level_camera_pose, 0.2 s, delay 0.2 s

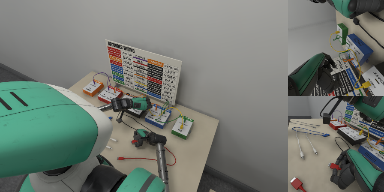R -63 894 512, -48 87 -10, -21 -1 98, 5, tips 18 32 106, 18 60 108, 6 44 71, -10 40 63, -21 40 56. L 4 763 714, 32 46 83, -93 -1 37, 9, tips 18 -30 106, 18 -65 108, 6 -43 74, -10 -40 66, -21 -39 60. Base. Camera 917, -1 70 71, 100 1 0
R484724378452587490479499598005t500500500i500500500m500500500r500500500l500500500 L501691429532546583407499537009t500500500i500500500m500500500r500500500l500500500 B500500500

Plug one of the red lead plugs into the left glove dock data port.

R484723378452587490479500598000t500503498i501495498m500500495r500501497l500501497 Lr500500499l499500499
